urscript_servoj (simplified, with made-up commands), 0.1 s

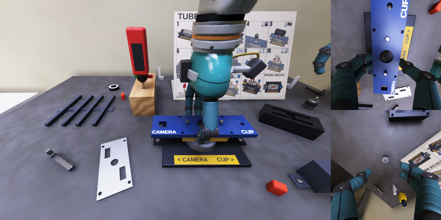R joints 68 75 -56 68 89 -90 -46, 508 -493 129, -1 0 -100, 59 81 -1, 63, tips 0 -41 145, 12 39 147, -12 39 146. L joints 132 10 -128 96 -45 33 -105, 368 -69 59, 2 -3 -100, -100 -1 -2, 52, tips 0 35 145, 12 -34 147, -12 -34 146. Torso joints 484. Base. Head 0 38. Camera 195 0 233, 79 0 -61, 0 -100 0
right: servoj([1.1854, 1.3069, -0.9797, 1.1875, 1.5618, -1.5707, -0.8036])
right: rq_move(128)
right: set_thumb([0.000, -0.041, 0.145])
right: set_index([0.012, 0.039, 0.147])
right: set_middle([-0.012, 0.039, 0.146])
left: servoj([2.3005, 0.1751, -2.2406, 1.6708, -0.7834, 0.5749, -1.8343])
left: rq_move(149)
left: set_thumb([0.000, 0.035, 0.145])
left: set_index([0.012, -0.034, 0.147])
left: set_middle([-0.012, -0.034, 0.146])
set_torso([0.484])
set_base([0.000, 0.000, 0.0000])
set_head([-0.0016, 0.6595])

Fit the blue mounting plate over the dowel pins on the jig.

right: servoj([1.1758, 1.3017, -0.9704, 1.1839, 1.5568, -1.5697, -0.5615])
right: rq_move(169)
right: set_thumb([0.000, -0.030, 0.145])
right: set_index([0.012, 0.028, 0.147])
right: set_middle([-0.012, 0.028, 0.146])
left: servoj([2.3019, 0.1769, -2.2399, 1.6730, -0.7831, 0.5741, -1.8342])
left: rq_move(144)
left: set_thumb([0.000, 0.037, 0.145])
left: set_index([0.012, -0.036, 0.147])
left: set_middle([-0.012, -0.036, 0.146])
